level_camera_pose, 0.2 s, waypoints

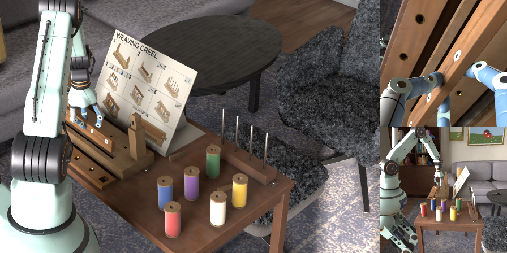R -344 1130 1607, -1 100 1, 73 0 69, 33, tips 0 -8 145, 28 16 147, -28 17 147. Base. Camera 1229, 0 58 82, 100 0 0
R414782652499600501573500569033t500500500i500500500m500500500 B500500500

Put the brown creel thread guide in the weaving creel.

R414785651500600503573498569018t500513493i498490498m502490498
